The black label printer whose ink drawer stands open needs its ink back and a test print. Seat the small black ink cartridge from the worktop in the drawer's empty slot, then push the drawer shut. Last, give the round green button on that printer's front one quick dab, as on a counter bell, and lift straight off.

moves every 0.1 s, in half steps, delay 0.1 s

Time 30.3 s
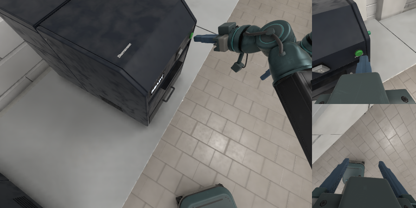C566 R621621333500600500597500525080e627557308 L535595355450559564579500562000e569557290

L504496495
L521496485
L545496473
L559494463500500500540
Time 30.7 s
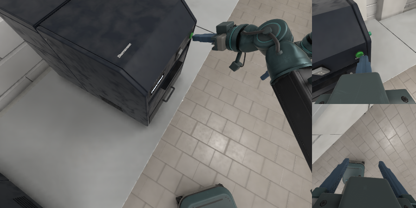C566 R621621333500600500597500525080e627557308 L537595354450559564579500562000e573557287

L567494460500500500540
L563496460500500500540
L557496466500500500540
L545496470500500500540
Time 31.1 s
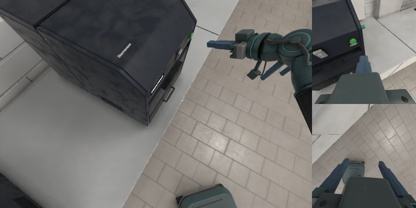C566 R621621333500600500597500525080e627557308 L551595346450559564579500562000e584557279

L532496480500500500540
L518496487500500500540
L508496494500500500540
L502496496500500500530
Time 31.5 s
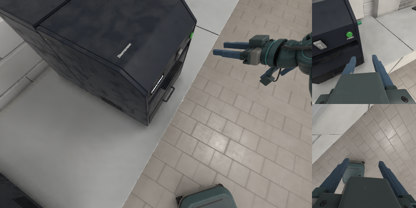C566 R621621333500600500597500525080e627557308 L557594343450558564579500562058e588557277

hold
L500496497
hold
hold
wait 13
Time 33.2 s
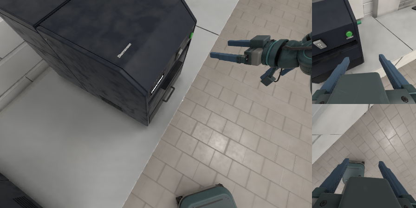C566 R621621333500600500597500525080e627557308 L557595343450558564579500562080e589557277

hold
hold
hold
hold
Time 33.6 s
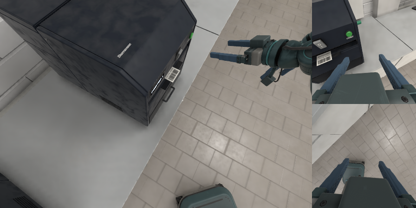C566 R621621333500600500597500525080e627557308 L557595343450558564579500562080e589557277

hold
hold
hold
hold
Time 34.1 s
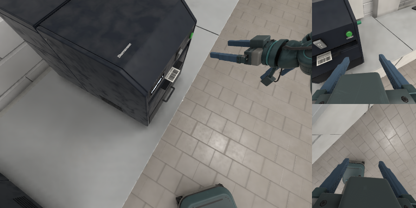C566 R621621333500600500597500525080e627557308 L557595343450558564579500562080e589557277

done
